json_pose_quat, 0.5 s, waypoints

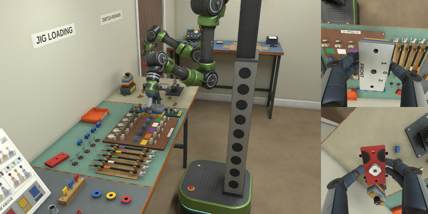R 571 -252 178, 0 0 -100, -88 47 0, 42, tips 0 -29 145, 12 30 147, -12 30 147. L 257 530 178, 0 -2 -100, 0 100 -2, 42, tips 0 29 145, 12 -30 147, -12 -30 147. Base. Camera -161 1649 743, 29 -86 -41, -95 -31 -2
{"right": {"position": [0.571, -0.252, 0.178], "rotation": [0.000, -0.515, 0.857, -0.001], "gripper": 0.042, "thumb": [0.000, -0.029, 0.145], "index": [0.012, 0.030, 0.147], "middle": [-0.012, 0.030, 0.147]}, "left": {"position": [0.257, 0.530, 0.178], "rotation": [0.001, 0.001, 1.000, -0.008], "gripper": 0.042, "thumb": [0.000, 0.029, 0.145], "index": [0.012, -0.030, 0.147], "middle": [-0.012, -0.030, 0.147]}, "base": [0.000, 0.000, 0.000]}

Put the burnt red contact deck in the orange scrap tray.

{"right": {"gripper": 0.027, "thumb": [0.000, -0.014, 0.141], "index": [0.012, 0.016, 0.144], "middle": [-0.012, 0.016, 0.144]}, "left": {"position": [0.257, 0.530, 0.179], "gripper": 0.028, "thumb": [0.000, 0.008, 0.138], "index": [0.012, -0.012, 0.142], "middle": [-0.012, -0.012, 0.142]}, "base": [0.023, 0.111, 0.002]}
